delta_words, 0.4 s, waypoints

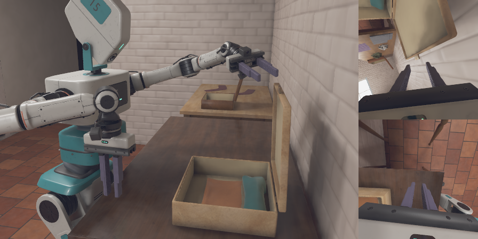R -182 440 815, 0 100 0, -96 0 29, 22. L 278 152 1047, 31 22 -93, 94 -21 27, 51. Base. Camera 1416, 0 28 96, 100 0 0

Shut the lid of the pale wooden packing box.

R right 0 tipaway 0 L left 2 down 1 near 6 tipaway 0 B500500500
